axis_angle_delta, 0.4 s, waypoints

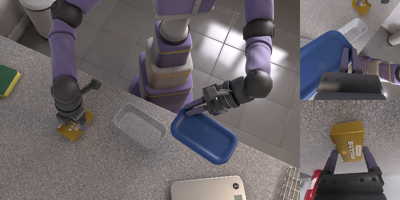R 360 -391 61, 13 -11 -98, 66 75 0, 60. L 410 -66 177, 2 -79 -62, -100 -3 0, 7. Camera 612 -234 839, -34 9 -93, 16 99 4

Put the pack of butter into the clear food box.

right position: 0.3 1.7 6.3; rotation: 0.04 0.11 0.99 7.0; gripper: 5.9
left position: 0.0 0.1 0.0; rotation: -0.45 -0.82 0.35 0.1; gripper: 0.0
